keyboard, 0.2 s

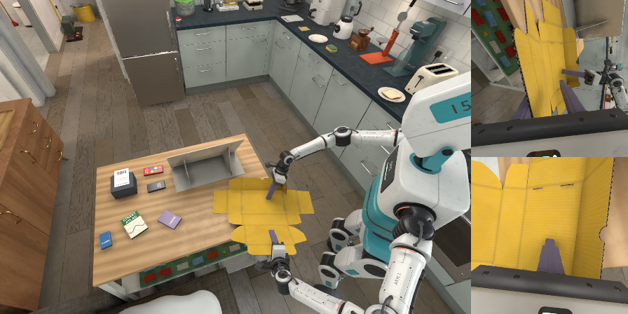R 213 1136 672, -29 87 -39, 1 41 91, 0. L 189 1042 403, -1 57 82, 0 -82 57, 50. Base. Camera 1913, 2 76 65, 100 -2 0

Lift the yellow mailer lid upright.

L> a3 r5 w4 x1
